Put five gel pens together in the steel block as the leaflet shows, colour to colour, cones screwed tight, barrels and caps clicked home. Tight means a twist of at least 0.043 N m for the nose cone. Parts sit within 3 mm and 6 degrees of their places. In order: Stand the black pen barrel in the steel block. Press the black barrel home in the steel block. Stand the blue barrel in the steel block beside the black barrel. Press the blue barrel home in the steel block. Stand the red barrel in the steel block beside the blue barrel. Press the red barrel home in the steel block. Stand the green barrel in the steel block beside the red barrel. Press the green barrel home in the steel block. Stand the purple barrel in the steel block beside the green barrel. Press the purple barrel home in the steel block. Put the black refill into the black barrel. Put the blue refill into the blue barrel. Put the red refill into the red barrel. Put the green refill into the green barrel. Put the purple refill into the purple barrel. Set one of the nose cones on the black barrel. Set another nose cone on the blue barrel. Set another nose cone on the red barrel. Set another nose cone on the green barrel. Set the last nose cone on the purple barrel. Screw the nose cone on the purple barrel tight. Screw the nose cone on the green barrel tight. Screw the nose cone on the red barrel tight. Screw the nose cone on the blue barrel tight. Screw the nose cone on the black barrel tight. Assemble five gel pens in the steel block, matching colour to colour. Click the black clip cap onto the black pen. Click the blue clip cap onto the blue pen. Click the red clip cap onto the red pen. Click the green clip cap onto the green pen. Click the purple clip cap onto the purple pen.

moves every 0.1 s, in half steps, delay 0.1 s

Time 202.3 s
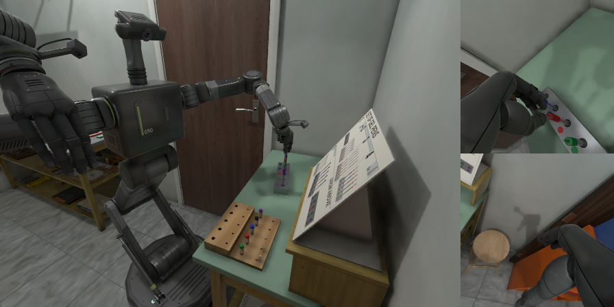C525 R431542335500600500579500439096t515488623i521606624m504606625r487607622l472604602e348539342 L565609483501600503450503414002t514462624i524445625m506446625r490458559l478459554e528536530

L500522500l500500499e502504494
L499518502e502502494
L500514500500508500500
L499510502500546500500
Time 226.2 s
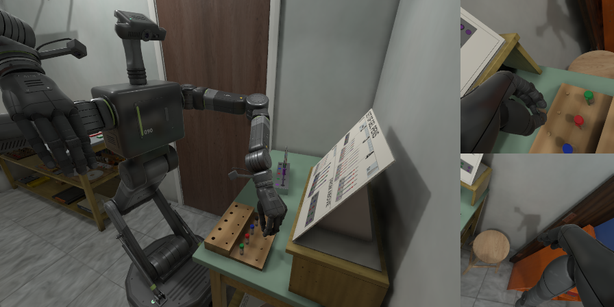C525 R431542335500600500579500439096t515488623i521606624m504606625r487607622l472604602e348539342 L527630383493599492448503585002t515462624i524443625m506446625r490459561l478460555e529556482

L538454598500422500500
L539454600500420500500e512484555
L539456600502420501500t501496499i499504499m500501500e509478542
L540458603502420501500e506478537
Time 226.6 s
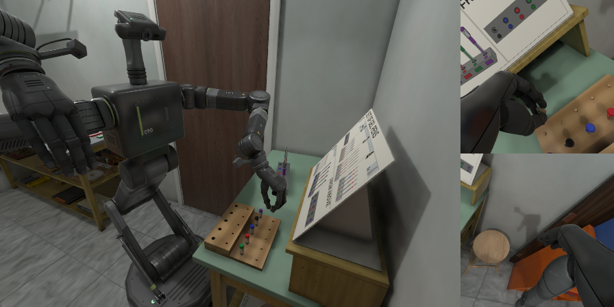C525 R431542335500600500579500439096t515488623i521606624m504606625r487607622l472604602e348539342 L535621402498599489411504546002t515462624i524443625m506446625r490459561l478460555e532553494

L540460603502420501500
L540462603502420501500
L540462603504420502500e502478527
L540462603503420503500e501474524
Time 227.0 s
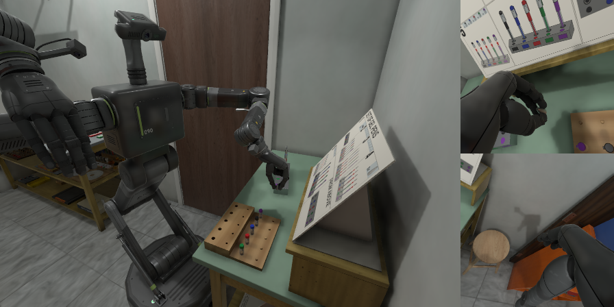C525 R431542335500600501579500439096t515488623i521606624m504606625r487607622l472604602e348539342 L542614420504599489400504500002t515462624i524443625m506446625r490459561l478460555e533551501

L540462603502420501500e501478529
L540466603502420501500e501486530
L540468603503420503500e499488534
L542470604503420503500e498474532
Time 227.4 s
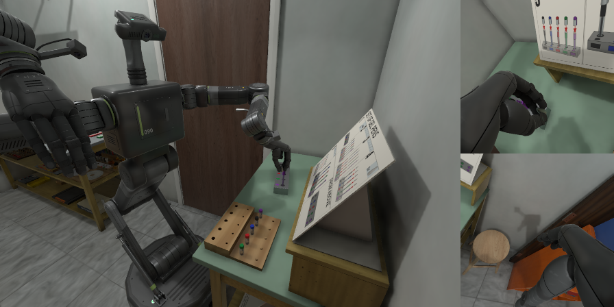C525 R431542335500600500579500439096t515488623i521606624m504606625r487607622l472604602e348539342 L551606443509599493418503442002t515462624i524443625m506446625r490459561l478460555e533547509

L538480593501428503500e497464529
L530492579502438501500e497464518
L519510549502460501500e498482510
L507524520
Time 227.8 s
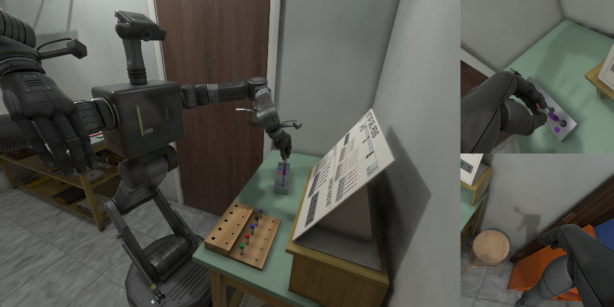C525 R431542335500600500579500439096t515488623i521606624m504606625r487607622l472604602e348539342 L557604458511599497447503415002t515462624i524443625m506446625r490459561l478460555e532542513

L500522504
hold
hold
hold
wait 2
